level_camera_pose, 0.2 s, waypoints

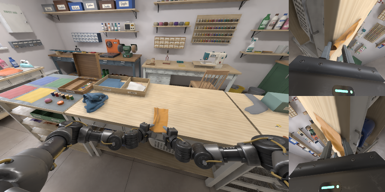R 137 569 406, -22 46 86, -11 86 -49, 34. L 53 570 426, 58 47 67, 12 -86 49, 34. Base. Camera 1451, 0 57 82, 100 0 0
R534642352478546586489586451034 L513643356558547567512414549034 B500500500

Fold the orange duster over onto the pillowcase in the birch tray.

R534644351478546586488586451010 L513644356558546567512414549010 B501500500
